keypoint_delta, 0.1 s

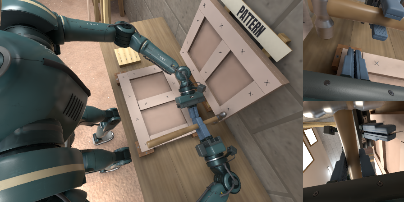R 199 517 163, -32 0 95, 0 100 0, 23. L 219 585 189, 30 43 -85, -94 0 -34, 3. Base. Camera 646, 4 90 43, 100 -5 0

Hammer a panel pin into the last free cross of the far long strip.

R500499500499523500500477501 L500509498497501498505501501 B500500500
